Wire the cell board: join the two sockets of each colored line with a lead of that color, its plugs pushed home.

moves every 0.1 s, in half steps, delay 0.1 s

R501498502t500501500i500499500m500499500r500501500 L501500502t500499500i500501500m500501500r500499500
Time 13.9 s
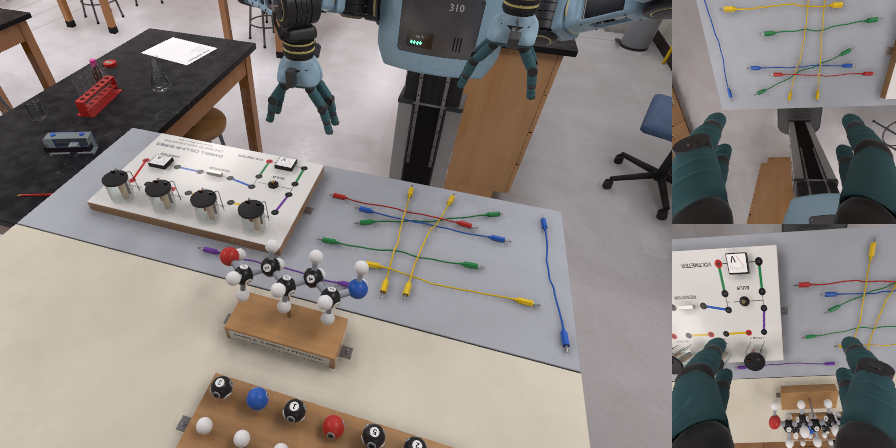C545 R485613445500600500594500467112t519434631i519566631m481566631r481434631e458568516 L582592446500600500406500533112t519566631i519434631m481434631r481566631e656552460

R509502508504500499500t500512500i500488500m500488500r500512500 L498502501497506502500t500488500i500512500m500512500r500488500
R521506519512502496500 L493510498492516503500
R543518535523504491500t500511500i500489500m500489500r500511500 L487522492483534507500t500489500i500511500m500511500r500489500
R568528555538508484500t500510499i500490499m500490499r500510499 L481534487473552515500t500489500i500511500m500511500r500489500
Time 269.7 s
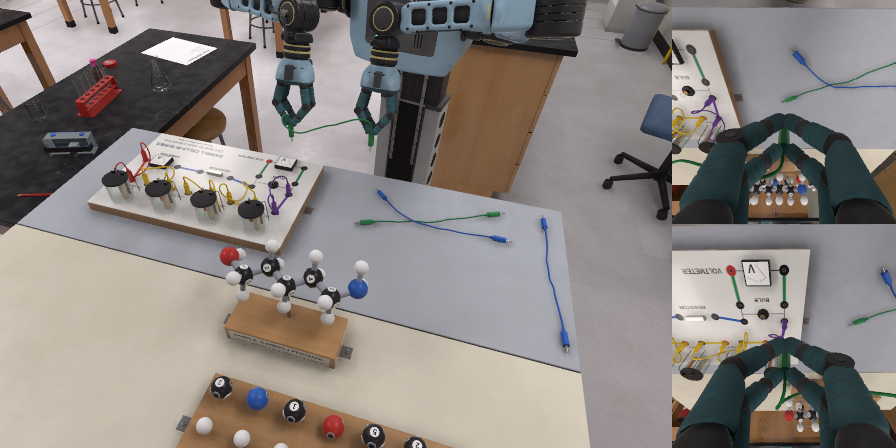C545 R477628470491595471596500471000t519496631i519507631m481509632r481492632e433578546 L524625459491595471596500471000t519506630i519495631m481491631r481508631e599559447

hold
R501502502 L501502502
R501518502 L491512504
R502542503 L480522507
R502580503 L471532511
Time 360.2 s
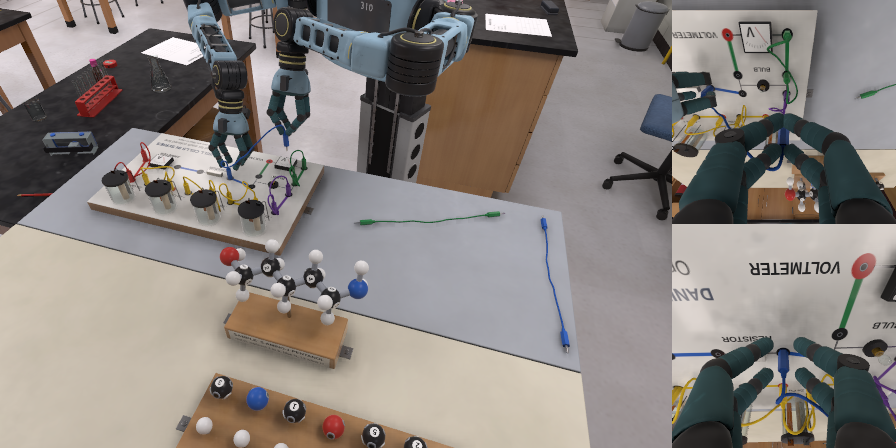C545 R434664477492596471595499470019t519482631i519517631m481520631r481481631e411593561 L475632466491595470595500470000t519505631i519494631m481490631r481507631e537577432

R504430536 L481504501
R493414538e493460548 L461510504
R465402530e496458548 L430518507
R433400520500500500500e498460548 L407524509
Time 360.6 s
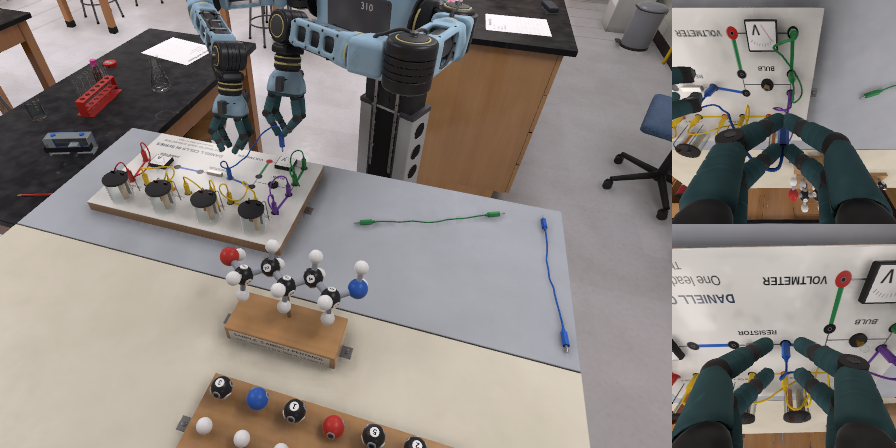C545 R434653482492595471595499470019t519482631i519517631m481518631r481481631e410589567 L471633466491595470595499470000t519505631i519494631m481490631r481507631e535577433

R403402507498500501500e501464542 L396532507
R387408499 L399542508500500503500
R395422495 L420558506
R416438494500500503500 L446574505
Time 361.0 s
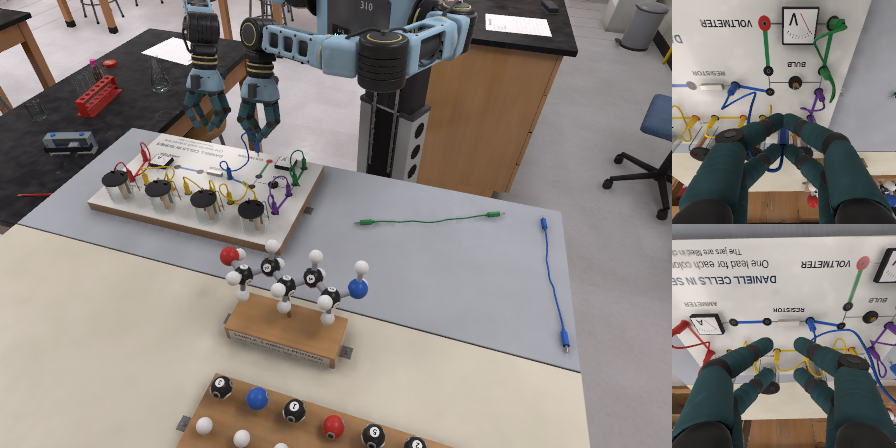C545 R419639483492595471595499470019t519482631i519517631m481518631r481481631e410583574 L455638467492595470595499470000t519505631i519494631m481490631r481507631e524579440

R446458495 L472582503
R473476497 L488586501
L498574501
L501556502
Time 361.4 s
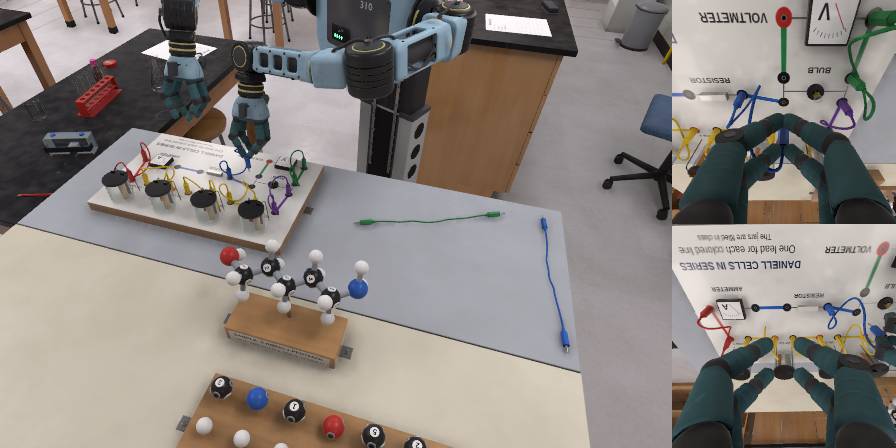C545 R410632483491595471595500470019t519482631i519517631m481518631r481481631e410581575 L450651468491595470596499470000t519505631i519494631m481490631r481507631e519585444

R500498500 L503534500
hold
hold
hold
